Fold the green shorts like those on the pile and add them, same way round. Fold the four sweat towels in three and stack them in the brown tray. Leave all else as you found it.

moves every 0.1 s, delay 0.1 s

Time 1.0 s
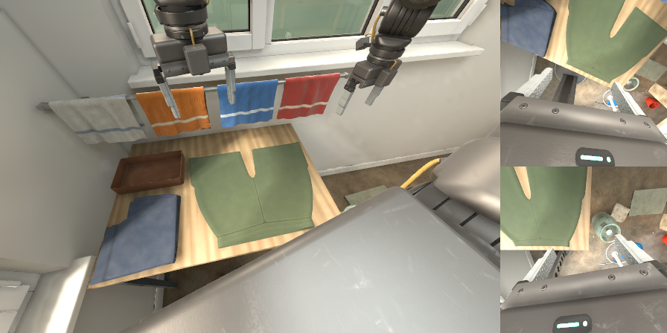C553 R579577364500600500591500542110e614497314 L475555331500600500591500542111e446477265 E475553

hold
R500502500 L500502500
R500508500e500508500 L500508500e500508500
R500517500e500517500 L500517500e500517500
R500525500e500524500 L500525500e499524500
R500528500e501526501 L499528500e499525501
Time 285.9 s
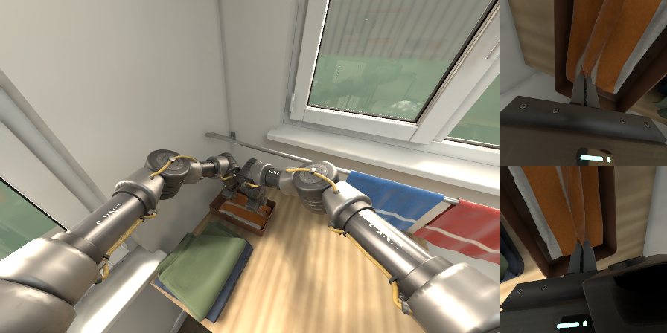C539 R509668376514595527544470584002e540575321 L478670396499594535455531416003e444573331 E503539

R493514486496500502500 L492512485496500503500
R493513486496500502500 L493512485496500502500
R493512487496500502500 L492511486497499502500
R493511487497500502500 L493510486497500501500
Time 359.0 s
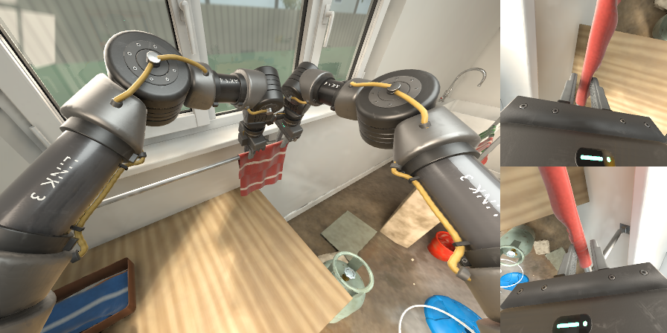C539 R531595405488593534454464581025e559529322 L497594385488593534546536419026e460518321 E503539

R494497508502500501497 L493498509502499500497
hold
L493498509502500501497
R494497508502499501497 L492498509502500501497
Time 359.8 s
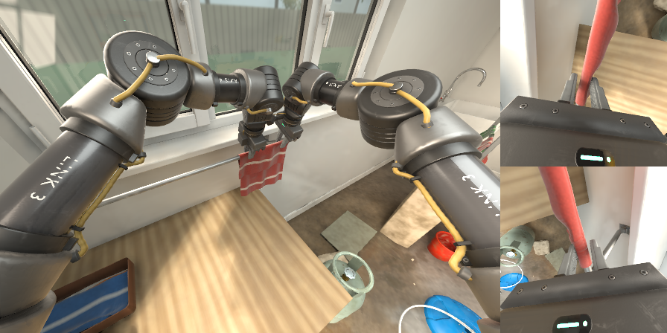C539 R531595405488593534454464581025e559529322 L497594385488593534546536419025e460518321 E503539

R495497506502500500497 L493498507502499501497
R496498505502500501500 L494499506502499501497
R496498504502500501497 L495499505502500501497
R497499503501499501497 L495500504502500500497
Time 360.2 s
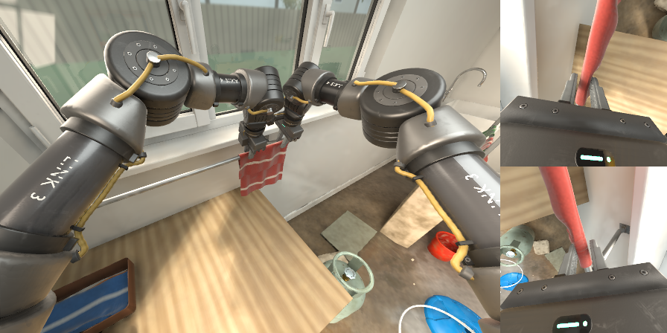C539 R531595405488593535454464581024e560528322 L498594385488593534546536419024e461518321 E503539

R497499502501499500497 L496500503502500500497
R498500501501500500497 L496501502501499500497
R498500501501500501497 L497501502501499501497
R499500500501500501497 L497501501501499501497
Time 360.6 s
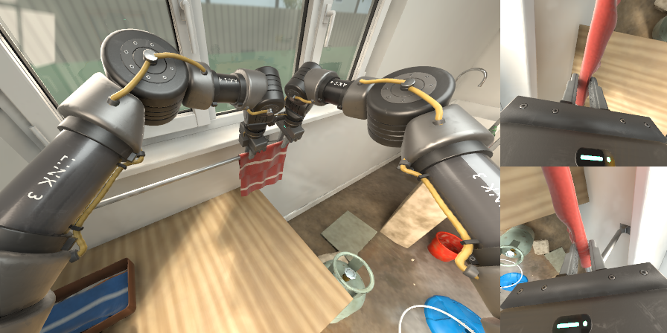C539 R532595404488593535454464581020e563528322 L498595384488593535546536419020e460517320 E503539

R498500501501500501497 L498500501501500501497
R498500501 L497500502501500500497
R499500501500500500497 L498500502501500500497
R499500501500500500497 L498500502500500500497
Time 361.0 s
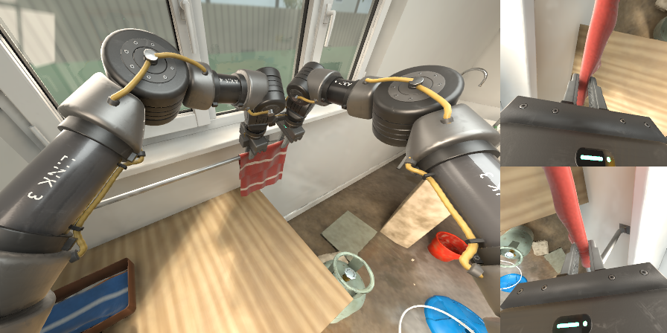C539 R532595403487592536454462581018e566527321 L498595384488593536546537419019e460517320 E503539

R499500501500500500497 L498500502500500501497
R498500501500500500497 L497500502
R499500501500500500497
R499500501500500500497
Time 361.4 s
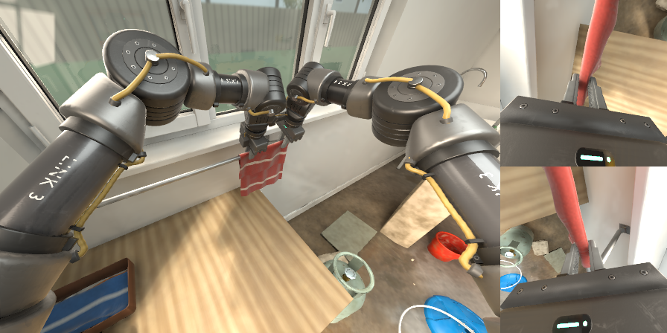C539 R532595403487593536454463581018e565527321 L498595384487593535546537419019e461517320 E503539

hold
R499500501500500500497
R499500501500500500497
R499500501500500500497
R499500501500500500497
R499499500500500500497 L498499501
R500498500 L498498500
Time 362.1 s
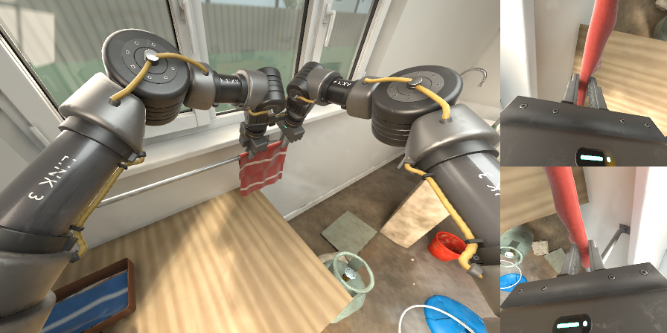C539 R532595403487593536454463580018e565527321 L498595384487593535546537419019e461517320 E503539

R500497499500500500497 L499497500
R500495499500500500497 L499496499
R500494498501501500497 L499494499
R500494498501501500497 L499493499
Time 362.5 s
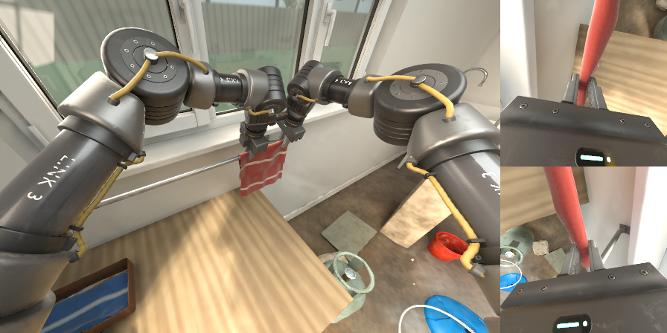C539 R532594403487593535454463581018e566527320 L498594383487593535546537419019e461517319 E503539

R500494498 L499494499
R500495498 L499494499501500500500
R500495498500500500497 L499495499501500500497
R500496499500500500497 L500494499501500500497
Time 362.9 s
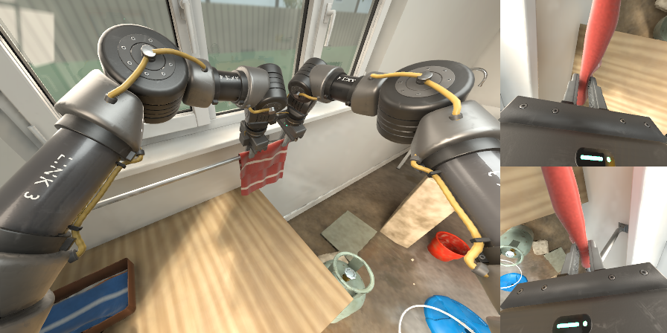C539 R533592402488592536454462581018e567525320 L499593382487593535546537419019e461516319 E503539

R500497499500500500497 L500495499501500500497
R499498499500500500497 L500496500500500500497
R499499500500500500497 L499498501500500500497
R500499500500500500497 L500498500
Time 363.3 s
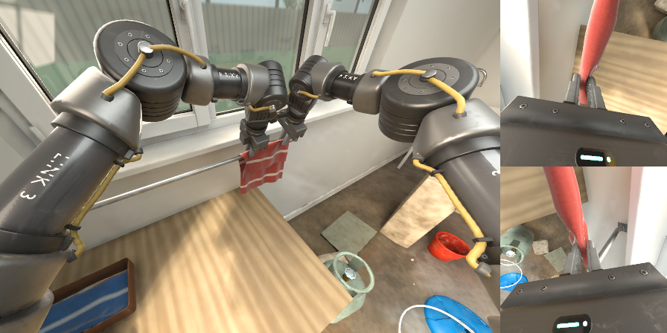C539 R533591402488592536454462581012e567525320 L499591382488593536546537419014e461515319 E503539

R501498500 L499498500500500500497
R500498500500500500497 L500498500500500500500
R500497499 L500497500500500500497
R500496498 L501496499
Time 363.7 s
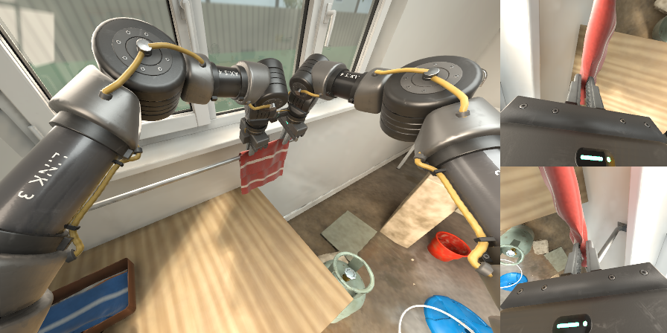C539 R533591402488592536454462581011e568524320 L499591382488593536546537419008e461515318 E503539

R501494498 L500496499500500500497
R501493498 L501494498
R501495498 L501494497
R501497498
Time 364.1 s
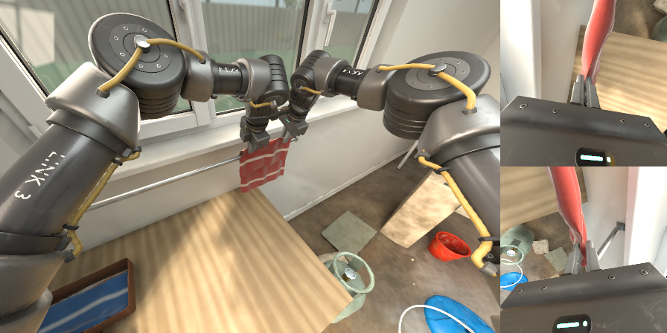C539 R533588401488592536454462580010e568523319 L499589381488593536546537419003e461514318 E503539

hold
L500500500500500500506
hold
hold
